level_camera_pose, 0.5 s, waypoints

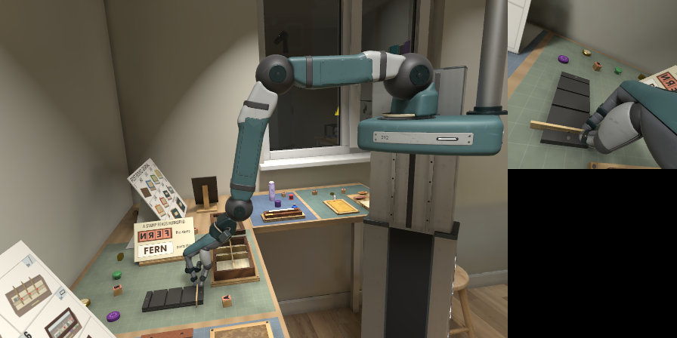R -183 474 756, -7 97 -24, -97 0 25, 0, tips 15 36 124, 17 49 125, 6 44 70. Base. Camera 503, -1 21 98, 100 5 0
R454619439493597476403500525000t500500500i500500500m500500500 B500500500

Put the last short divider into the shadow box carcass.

R455612439493597475403500525000t501511497i502489496m500500495
